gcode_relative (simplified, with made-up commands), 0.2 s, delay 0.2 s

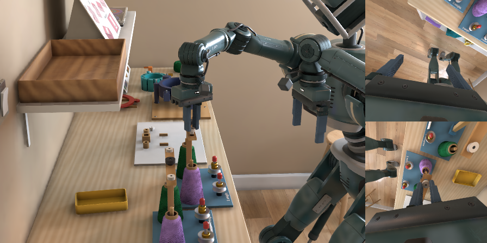R 542 52 247, 1 0 -100, 95 32 1, 18. L 307 286 301, 0 0 -100, 0 -100 0, 110. Base. Camera 964 1445 830, -25 -90 -36, -96 27 0

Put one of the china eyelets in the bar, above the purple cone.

T1 G91 G1 X-0.2 Y0.2 Z-6.5 A0.0 B0.0 C0.0 S10.1
